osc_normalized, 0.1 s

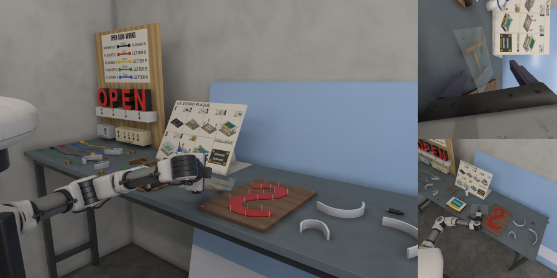R 648 -482 73, 90 -17 -39, 38 -8 92, 95. Base. Camera -365 -531 406, 98 3 -21, 2 -100 -2

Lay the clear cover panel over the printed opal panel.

[0.008, -0.004, -0.013, 0.000, 0.000, 0.000, -0.72, 0.000, 0.000, 0.000]
